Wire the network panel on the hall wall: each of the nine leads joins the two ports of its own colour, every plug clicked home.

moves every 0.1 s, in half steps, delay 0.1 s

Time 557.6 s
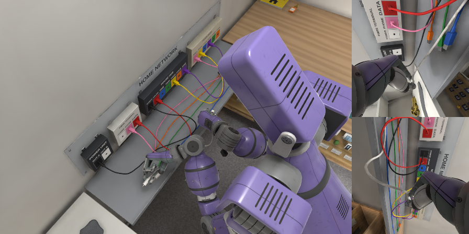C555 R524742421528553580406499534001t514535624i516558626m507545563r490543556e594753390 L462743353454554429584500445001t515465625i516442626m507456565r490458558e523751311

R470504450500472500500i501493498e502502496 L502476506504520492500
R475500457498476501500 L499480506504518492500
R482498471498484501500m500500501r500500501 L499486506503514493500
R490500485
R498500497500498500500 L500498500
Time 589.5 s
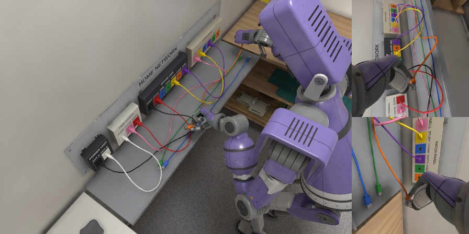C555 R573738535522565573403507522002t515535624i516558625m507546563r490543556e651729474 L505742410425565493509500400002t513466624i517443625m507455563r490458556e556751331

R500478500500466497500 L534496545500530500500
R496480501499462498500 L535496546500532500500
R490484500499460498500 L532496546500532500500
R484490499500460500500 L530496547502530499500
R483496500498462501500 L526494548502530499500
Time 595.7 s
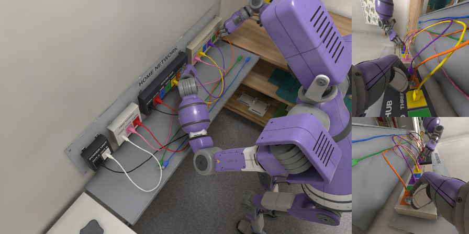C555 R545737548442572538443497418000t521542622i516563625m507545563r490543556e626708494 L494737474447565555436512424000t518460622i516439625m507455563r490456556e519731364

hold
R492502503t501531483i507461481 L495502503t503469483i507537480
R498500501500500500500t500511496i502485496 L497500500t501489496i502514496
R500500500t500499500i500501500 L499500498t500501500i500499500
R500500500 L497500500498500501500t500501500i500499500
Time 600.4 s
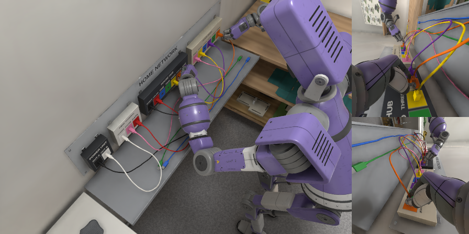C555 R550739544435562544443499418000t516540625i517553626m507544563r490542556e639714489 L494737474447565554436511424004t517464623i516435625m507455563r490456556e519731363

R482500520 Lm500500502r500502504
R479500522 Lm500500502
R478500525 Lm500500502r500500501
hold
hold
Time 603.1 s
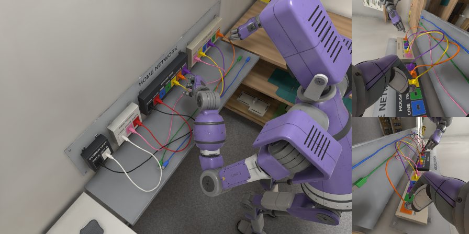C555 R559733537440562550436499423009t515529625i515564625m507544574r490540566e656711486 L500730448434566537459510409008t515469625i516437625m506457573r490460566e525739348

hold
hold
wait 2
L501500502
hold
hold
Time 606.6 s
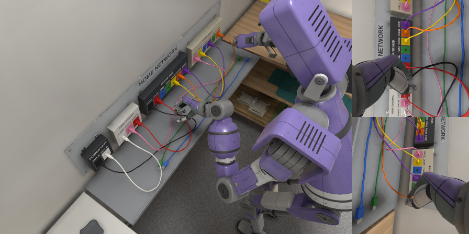C555 R567737527491565576401499489000t515538625i516556625m506544574r490540566e663724472 L489737415429567478534505406008t515469625i516437625m506457574r490460566e540747345

R507514485500538500500 L481510448497462500500
R505518487499540498500 L479512446496460498500
R505520487499540498500 L478512447496460498500
R505522489499540498500 L478512447497460500500
R505522494499538498500 L479510446497462500500
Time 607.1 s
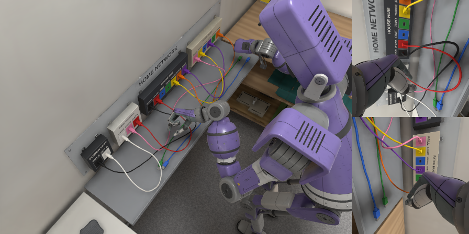C555 R570742523518565574403499525000t515538625i516556625m506544574r490540566e651737464 L484740400443567453565503424008t515469625i516437625m506457574r490460566e543748346

R505522497499536498500 L479510446497462500500
R503524498500532500500 L477512443497462500500
R503530500500528500500 L473518436497464500500e492498489
R502536506499520498500 L469526427497466500500e498500477
R500534510500512500500 L470538436497474500500e512506479
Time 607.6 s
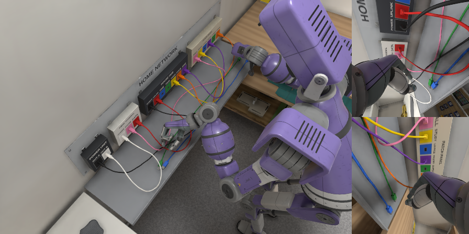C555 R572748521540566564415500553000t515538625i516556625m506544574r490540566e639744458 L479743384463567435587501450008t515469625i516437625m506457574r490460566e543748346

R499530513 L474550459497484500500
R499524513 L483552485
R498516511 L488542501
R497510507 L495528506
L499514506
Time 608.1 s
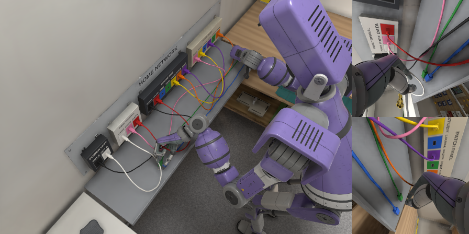C555 R572755524543566562418500558000t515538625i516556625m506544574r490540566e637745457 L473754375472565430593500463008t515469625i516437625m506457574r490460566e546750342

hold
hold
hold
R504500509t500506500i501496500 L500500507t500494500i500503501
R511502519 L501500516
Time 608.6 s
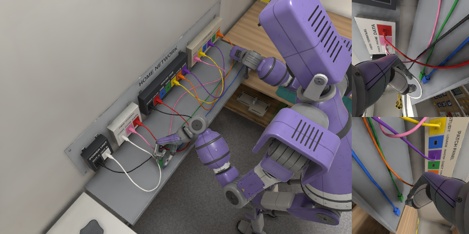C555 R572756525543566562418500557000t515538625i516556625m506544574r490540566e637745457 L473756376472565430593500462007t515469625i516437625m506457574r490460566e547750342

R517504527t500506500i501495500 L502502523i500504500
R520504532t500506500i501495499 L502502528t500497499i500504499
R520502535t500506499i501494498 L502502530t500493498i501508498m500500498r500500499
R521504537499500498500i500494498 L502506530501502502500t500498499i500502499m500499500r500500501
R521508537t501510497i501490497m500500499r500500499 L501512526t501495499i501505499m500500499r500500499
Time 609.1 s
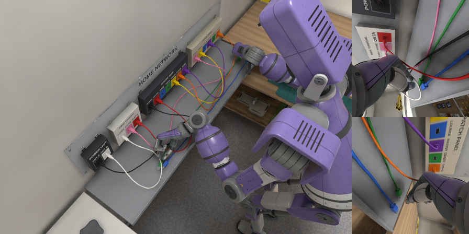C555 R576757532543566562418500557000t515542626i517553626m506544574r490540566e640743459 L474757382471565430593500462000t515460623i516445625m506457573r490460565e546750347

R519512531t501515495i502486495m500500497r500500497 L502518520t500504501i500497501m500500501r500500501
R513524518t502517494i503483494 L502522513
R506532508m500500497r500500497 L499524506
R500530503i503483493m500500497r500500497 L500524500
R495522503t502517494m500500497r500500497 L500520500
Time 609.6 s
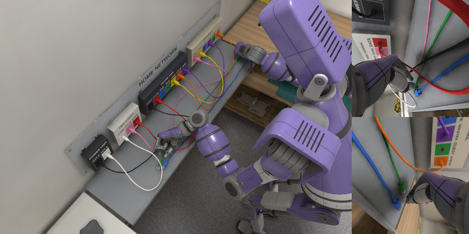C555 R580762538544566561418501558000t514543625i517552626m506544571r490540562e643742460 L474762386471565430592501461000t515463624i516443625m506457574r490460566e547750349

R492514503m500500497r500500497 L500514500i499500500
R491506504m500500497r500501497 L500510500
Rm500500497r500501497
Rm500500497
Rm500500497r500501498
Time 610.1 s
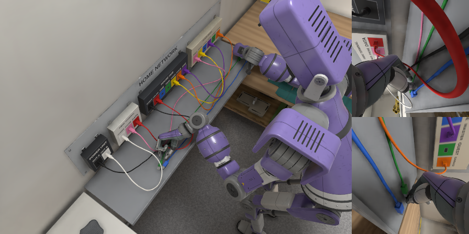C555 R578764539544565562418500558000t514543625i520550626m506544565r490541557e641742460 L474765386470566431592501461000t515464624i516442625m506457574r490460566e548750349

Rm500501498
Rr500501499
Rm500501499r500501499
Rt502514495i499487495m500500501r500501500 Lt500507500i499493500
Rt501503498i498496498m500499505r500499504 Lt500509500i499489500
Rt501489499i498509500m500498508r500499505 Li499489500
Rt501486499i498517501m500500506r500497507
Ri498515499m500500506r500498507
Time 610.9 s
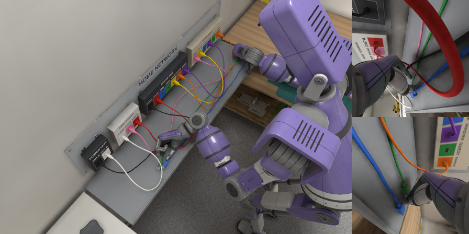C555 R578765539544566562418501557000t514539625i517552626m506543568r490542559e641742460 L474765386470566431592501461011t515471624i515433625m506456574r490460566e548750349

Rt500493500i498510499m500499503r500499505
Ri499502500m500500502
Rm500500501 Li499501500
R498500497i500499500 L498500497
R493500490 L497500492i500502500
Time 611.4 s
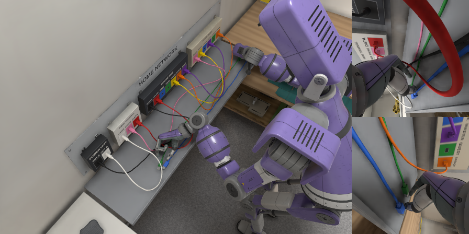C555 R578765539544566561418501557013t515528625i515567626m506543573r490540566e641742460 L474765386470566431592501461014t515472624i515431625m506456574r490460566e548750349

R487500482 L495500486e494498485
R483500475 L495502482e488496476
R478500472 L495502479i500501500e490496475
R479502470 L495500479
R482502474 L495500482i500502500
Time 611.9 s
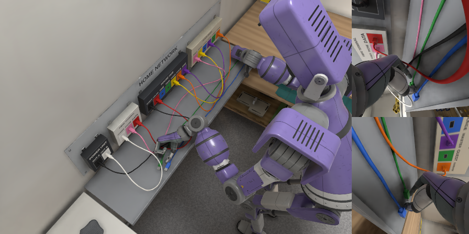C555 R575765534544566562418500557012t515527625i515566625m506543574r490540566e639744458 L473765383470566431592501461013t515472624i515433625m506457574r490460566e547750344

R485500479 L494500485
R491498487 L496500491i500501500
R497500495
hold
hold
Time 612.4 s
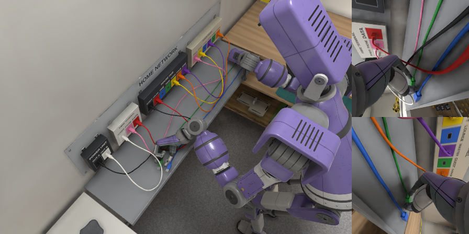C555 R571765529544566561418501557012t515527625i515566625m506543574r490540566e637745456 L472765379470566431592501461012t515472624i515434625m506457574r490460566e546749342

hold
Rt500506500i500495500 Lt500496500i500505500
hold
Rt500506500i500495500 Lt500496500i501505500
Rt500505500i500495500 Lt500496500i501505500
Rt500505500i501495500 Li501505500
Rt501504499i501496499 Lt499496500i500505500
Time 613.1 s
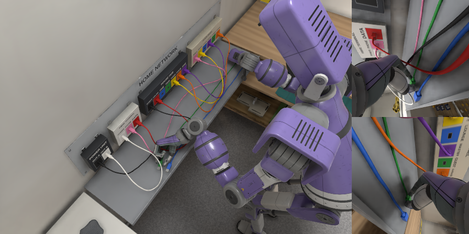C555 R571765529544566561418501557003t515534625i515561626m506543574r490540566e637745456 L472765379470566431592501461005t515468624i516440626m506457574r490460566e546749342

Rt501512496i502488496m500500498r500500498 Lt500494499i501507498r500500499
R500500500t502519493i503482493m500500497r500500497 Lt501487496i502514495m500500497r500500497
Rt502520493i503481493m500500497r500500497 Lt502481493i503520492
Rm500500497r500500497 Lm500500497r500500497
R500496500m500500497r500500497 L504494499m500500497r500500497
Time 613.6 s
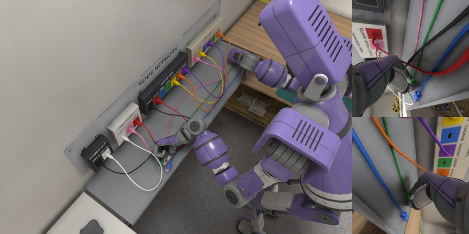C555 R571765529544566561418501557000t515536624i516559626m506543571r490540563e637745456 L472765379470566431592501461002t515466624i516443626m506456572r490460564e546749342

R504490499m500500497r500500497 L511480502m500500497r500500497
R508480501 L521464505t502482494m500500497r500500497
R511472502m500500497r500501497 L529450507
R516462501 L537436508m500500497r500499497
R517458500 L543426509
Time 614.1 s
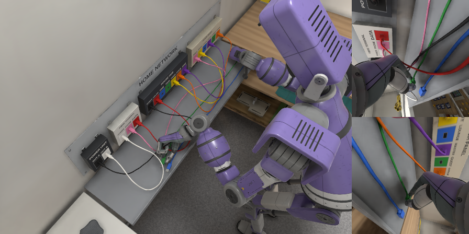C555 R573761530544566562418500557001t515536625i516559626m506544567r490540559e638744457 L476758380470566431592501461002t515466624i516443626m506456568r490459559e547750343

R518454502m500500497r500501498 L551418511500502500500
R519448503 L560416512500504500500m500500497r500499498e486496529
R520448501 L567442512499512498500
R518450502499498498500m500501499r500501500 L570492512497524495500
R514456500499492498500 L566522518495532493500
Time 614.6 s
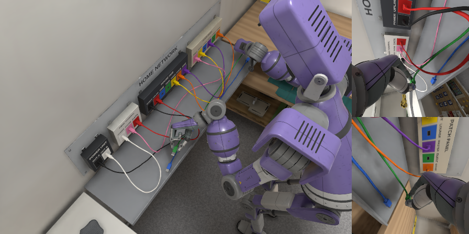C555 R578749530543566562418500557001t515536625i516559626m507544564r490542556e640742461 L490739383467566432590501457002t515466624i516443626m507456564r490458556e546749349

R510464500500486500500 L553522527497532495500
R506470498500482500500 L541514535497530495500
R504478499500480500500 L530506533497524495500
R502484499500484500500 L522502524498518497500
R500492500500492500500
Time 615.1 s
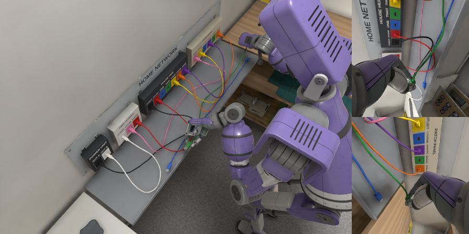C555 R580739530535566566411501546001t515536625i516559626m507545563r490543556e646738464 L502743390453566441575495434002t515466624i516443626m507456563r490458556e553752344

hold
hold
hold
hold
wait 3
R499492498500486500500 L510498515500512500500
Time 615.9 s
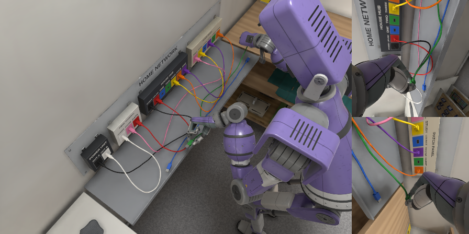C555 R580738530533566568410501543001t515536625i516559626m507545563r490543556e647738465 L504743392451566443573495432002t515466624i516443626m507456563r490458556e553752344

R495482496500472500500 L523496530497524500500
R489478495501464502500 L534496538496532498500e497498500
R485480496500462503500 L534496542498534497500
R482486495498460501500 L531496542499534498500
R479490495500460500500 L531494542500534500500
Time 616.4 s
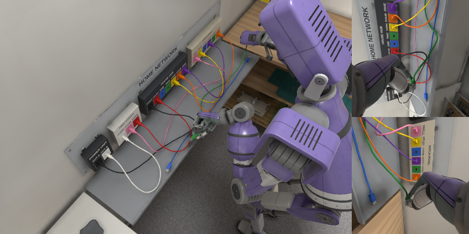C555 R577734529516566574402500521001t515536625i516559626m507545563r490543556e655733467 L509742399441565453557492418002t515466624i516443626m507456563r490458556e553751344

R478494496500462500500 L527492542500536500500
R478496496500462500500 L522492546499538498500
R476498497500460500500 L513492547500538500500
R476500497498460501500 L504490548500538500500
R477500499498462501500 L495490545502538499500
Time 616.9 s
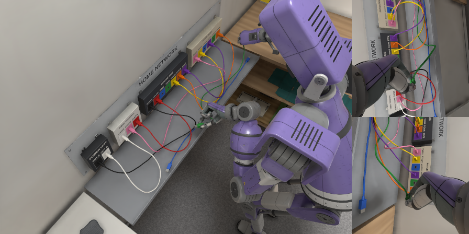C555 R570733528489566575401501485001t515536625i516559626m507545563r490543556e663724472 L515740412428565474527492404002t515466624i516443626m507456563r490458556e552751345

R477502499500462500500e509464523 L489490544503538500500
R477502499500464500500 L483490541503538500500
R477502502498464501500 L476490539504540499500
R478502503498464501500 L471490535504538499500
R478504503500464500500 L470490533504538499500
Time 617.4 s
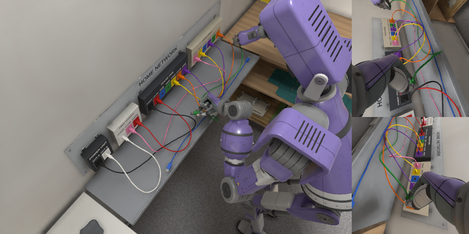C555 R563733528465566567411500454001t515536625i516559626m507545563r490543556e665714478 L511737424424565501493493400002t515466624i516443626m507456563r490458556e542748343

R478504503500464500500 L468490532503540498500
R477506506500466500500 L468492532503540498500
R477504509500466500500 L466492536505540497500
R474506508500470500500 L466494538505538497500
R471508511498472501500 L457498547505536497500
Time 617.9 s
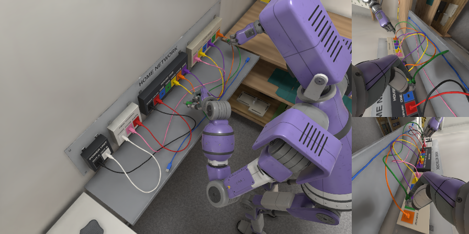C555 R557734529447566553430500429001t515536625i516559626m507545563r490543556e659711484 L504735434430565529459497409002t514466624i516443626m507456563r490458556e529741339

R466512514498478501500 L451502552503532498500
R465510517500488500500 L452508553503524498500
R469510515 L458512549502514499500
R478510510 L469512539
R485508510 L479510529
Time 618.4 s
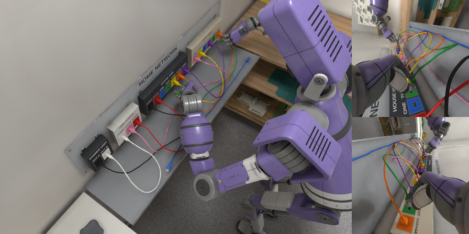C555 R548737532439566543442500418001t515536625i516559626m507545563r490543556e645714488 L492736448441566547438500421002t514466624i516443626m507456563r490458556e518733343

L489508515
hold
L500500500
R500500500
hold
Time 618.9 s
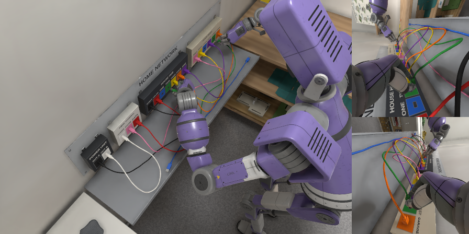C555 R546738533439566543442500418001t515536625i516559626m507545563r490543556e643715488 L489737452441566547438500422002t514466624i516443626m507456563r490458556e517733347

hold
R496500505500498500500 L496500505503498498500
R491498509497498500500 L491502509504498495500
R488498511 L488502511505498494500
R488500511497498500500 L488500511505498494500
R489500508497498500500 L487500509
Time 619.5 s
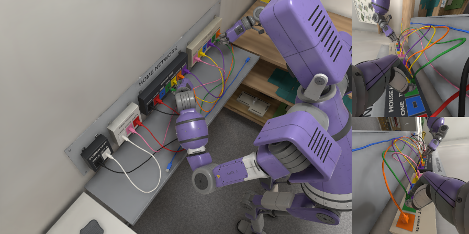C555 R544738535438567542443499418001t515536625i516559626m507545563r490543556e640715489 L488738454442566548439503421002t514466624i516443626m507456563r490458556e518733348

R489498508 L489500508
R490500507 L490500507
R492500506 L492500506
R493502505 L491500504
R493502505
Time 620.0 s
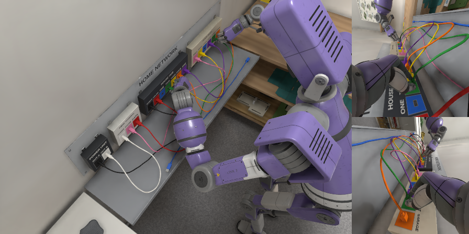C555 R542738536438568540444498417001t515536625i516559626m507545563r490543556e636714490 L486738455443567548439506421002t515466624i516443626m507456563r490458556e517732350

hold
hold
Rt501524490i504477490 L487502506t502477491i504522490m500499500
Rt504537481i508464480m500500501r500500501 L481502508t505463482i508535480m500499501r500500501
Rt506546471i509455469 L480504509t507454472i510544469
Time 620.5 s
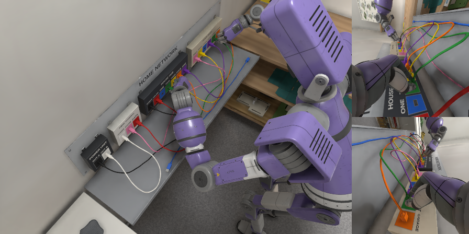C555 R542738536438568540444498417001t516536625i517559626m507545563r490543556e635714490 L485737456443567548439506421002t515466624i516443626m507456563r490458556e517732350

R495502503r500501500 L480504509m500499500r500499500
R491502509i510454468m500500499r500500499 L476504512m500500499
R486502512t507543473 L473502514t505458475i511547467
R483502514t506541474i511451467 L471504515t504459475i510548468
R483504517t504539476i511449466 L470504516
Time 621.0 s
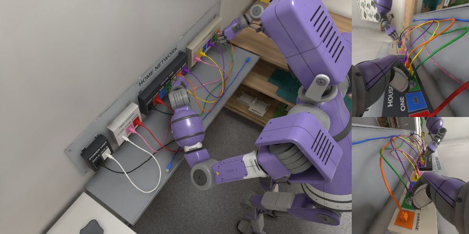C555 R542737537438567540444498417000t517541623i516563626m507545563r490543556e634714490 L483738456444567548439505421000t519460622i516439626m507455563r490457556e516731351

R481504518 L480504514
R478504518t502536477i512447464 L480506514
R475504520t501534479 L480506514
R473506521t502537475i511448467 L482506513
R477508519 L488504511
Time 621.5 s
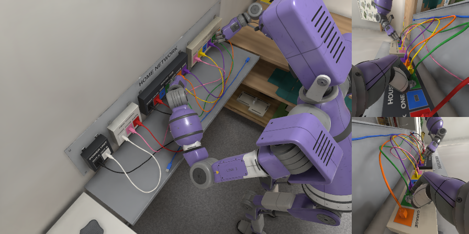C555 R540737539438568540444498417000t521546621i515567626m507545563r490543556e630713491 L481737457444567549438506422000t519460622i516439626m507455563r490457556e515730352

R480508517 L493504507
Rt500534477i511446468 L496504508
R480508514 L494504509502498499500
R484506509
R488506504
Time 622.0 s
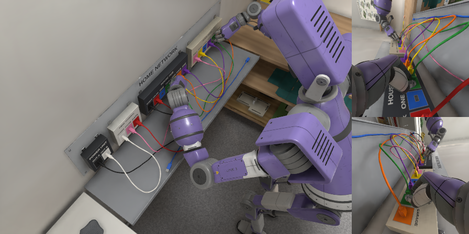C555 R539737540438568539445498416000t522548621i515568626m507545563r490543556e629713491 L481737457443566549439505421000t519460622i516438626m507455563r490457556e515730352

R490506502
hold
hold
hold
R491502501500500500500t500519490i505469490 L498502504t501478490i505528488
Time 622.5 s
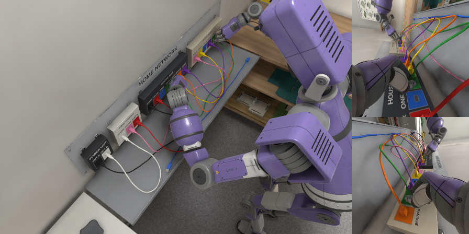C555 R540738540438568540444499417000t521547621i515567626m507545563r490543556e631713491 L481737457443567548439506421000t519460622i516438626m507455563r490457556e515730352

R498500501t500501500i500499500 L500502500t501500500i500501500
R500500503500500500500t500500499i500502500 Lt500501500i500499500
R501502502t500500499 L499500498i500498500
R507502495t500499499i501501499 L508502494t500501499i500499499
R515502487 L516502489t500502499i500498499
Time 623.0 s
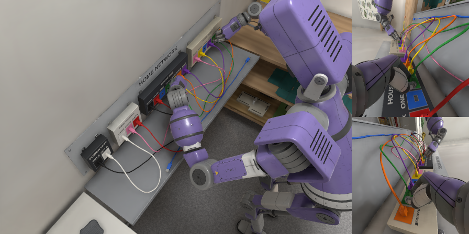C555 R540738540438568540445499416000t521544622i514570626m507545563r490543556e631713491 L482737457443566549439506421002t519462623i515436627m507455563r490457556e516730351

R520502486 L520502486t500503500i500497500
R518502487t494492502i500496499m500499511r500497510 L518502487i500498500
Rt495502500i501486497m500499510r500498509 Lt499503501i500501500m500501504r500501503
R503500498t498514495i503476493m500500505r500499504 Lt498503501m500501506r500501505
Rt502527487i505470487m500500497r500500497 L500500500t497503501i500503499m500501504r500501505
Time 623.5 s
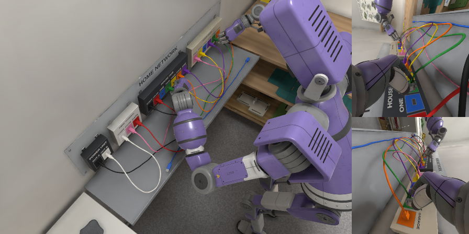C555 R544738537438568540445499417000t517540622i515565624m507543572r490540564e637714490 L485738454443566549439506421006t519466623i515434626m507456565r490457558e517732348

Rt502522490i504477491r500500497 Lt497503501m500500506r500501505
Rt501516493i503483494m500500497r500500497 Lm500500505r500501504
Rt500509497i501489497m500500497r500501497 Lm499500505r500501504
Rt499501500i499497500m500500497
R502502496502502503500t499498500i499500500m500501498r500501498 L504502499499498506500
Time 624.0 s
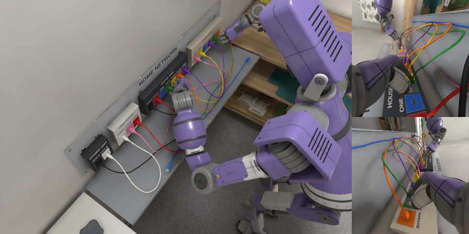C555 R544738537438568540445499417000t517540623i516564625m507543566r490541559e637714490 L485738454443566549439506421008t515469624i515436625m506457573r490459565e517732348

R504506492509504509500m500501500r500501500 L509504499498494514500m500500501
R508508490510504510500t500502500i500498500m500500501r500500501 L513504498498494514500
R508506490507502507500t499502500m500500502r500500502 L512502496500496510500
R504504492t499496501i500498500 L510504498
R501502494501500502500t499491501i500499500m499500505r500499506
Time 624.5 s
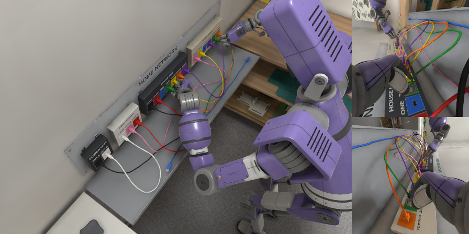C555 R546739535436562545443500418000t516540623i515564625m507544566r490542559e642717487 L488739453436562546442500419008t515469624i515436625m506457574r490459566e519734347

hold
Rr500499505
Rt500498500m500500502
Rt500505500i500496500m500500504 Lt500496500i500503500
Rt500505500
Ri500496500m500500502 Li500504500
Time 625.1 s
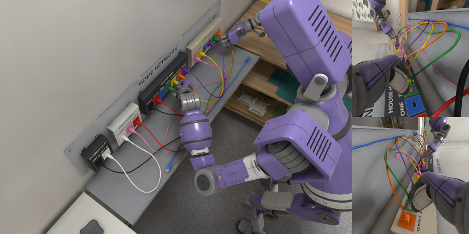C555 R546739534435561545443500418006t515532624i515562625m506543572r490540566e643717487 L488739453436561546442500418007t515469624i515437625m506457574r490459566e520735347

Rt500504500i500496500 Lt499497500i500504500
Rt500504500i500496500 Lt499497500i500504500
Rt500504500i500495500 Lt500497500i501504500
Rt500501500i500499500 Lt500496500i500504500
Rt500505498i501494498m500500499 Lt500498500i500504500
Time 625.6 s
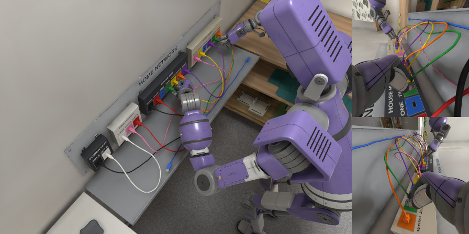C555 R546739534435561545443500418000t515538625i516557626m506543574r490540566e643717487 L488739453436561546442500418000t515464624i516443625m506457574r490459566e520735347

Rt501510497i502489497m500500497r500500497 Lt500499500i500501500
Rt501513496i502487496 Lt501495498i501505498m500500499r500500499
Rm500500497r500500497 Lt501489496i502511496m500500497r500500497
Rt501513496i502487495m500500497r500500497 Lt501487496i502513496
Rm500500497 Li502512496m500500497r500500497
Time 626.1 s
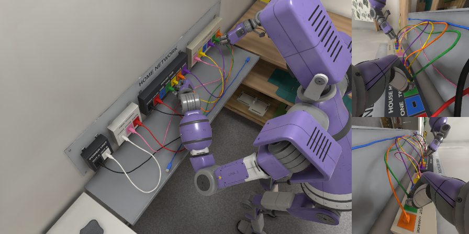C555 R546739534435561545443500418000t515539624i516555626m506544571r490540563e643717487 L488739453436561546442500418000t515462624i516445625m506457573r490459565e520735347

Rm500500497r500500497 Lm500500497r500500497
Lt501487496i502512495m500500497
Rt501513495m500500497r500501497 Lm500500497r500500497
hold
Rm500500497r500501498 Lm500500497r500499497
hold
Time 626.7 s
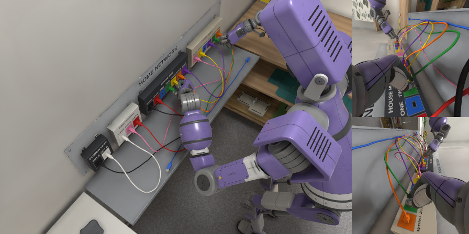C555 R546739534435561545443500418000t515539624i516555626m506544566r490541557e643717487 L488739453436562546442500418000t515462624i516446625m506456567r490459559e520735347

R499498498e505494504 L500498500m500500497r500499498
Rm500501498r500501499 L496498501
R499498498 L491498504m500499498r499499499
L487500506
L484500509t501487495i502513495m500499499
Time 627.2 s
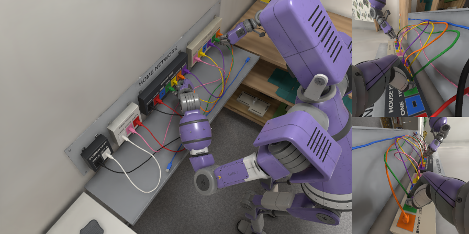C555 R546739534435561545443500418000t515539624i516555626m506545563r490543556e643716487 L488739453436562546442500419000t516462624i516446625m506456564r490457556e519734347

R495502503 L478500510
R490502507t502514496i503486495r500501500 L474500511
R486502512 L471500511
R483502514t501514495 L472502509
R481502515 L469502512
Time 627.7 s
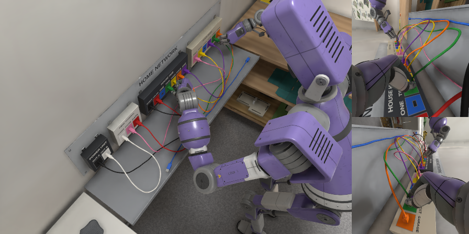C555 R545739535435562545443500418000t517539625i518555626m506545563r490543556e642716487 L487739454437562546441500419000t517463624i516447625m506455563r489457556e518733348

R478502518 L466502511
R478502520 L466502511
R478504520
R478504520 L470502509
R476504524 L476502507e505502507
